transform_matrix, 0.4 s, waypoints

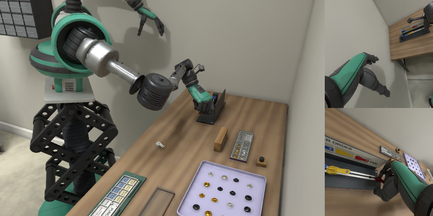R 511 -246 36, 1 0 -100, 42 -91 0, 5, tips 18 32 106, 18 60 108, 7 44 65, -10 42 57, -21 41 52. L 421 201 306, 0 1 -100, -94 34 0, 96, tips 15 12 123, 21 -106 124, 4 -106 125, -13 -107 122, -28 -104 102. Base. Camera -6 -1142 597, 30 83 -46, 94 -35 -1
right matrix: 0.908 0.419 0.005 0.511 0.419 -0.908 0.005 -0.246 0.006 -0.002 -1.000 0.036; gripper: 0.005; thumb: 0.018 0.032 0.106; index: 0.018 0.060 0.108; middle: 0.007 0.044 0.065; ring: -0.010 0.042 0.057; little: -0.021 0.041 0.052
left matrix: -0.342 -0.940 -0.001 0.421 -0.940 0.341 0.007 0.201 -0.007 0.003 -1.000 0.306; gripper: 0.096; thumb: 0.015 0.012 0.123; index: 0.021 -0.106 0.124; middle: 0.004 -0.106 0.125; ring: -0.013 -0.107 0.122; little: -0.028 -0.104 0.102
base: 0.000 0.000 0.000

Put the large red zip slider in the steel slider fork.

right matrix: 0.927 0.374 0.028 0.517 0.374 -0.927 0.017 -0.241 0.033 -0.006 -0.999 0.036; gripper: 0.001; thumb: 0.017 0.033 0.105; index: 0.018 0.056 0.107; middle: 0.007 0.045 0.064; little: -0.021 0.040 0.052
left matrix: -0.330 -0.944 -0.006 0.421 -0.944 0.330 0.007 0.201 -0.005 0.008 -1.000 0.307
base: 0.000 0.000 0.001
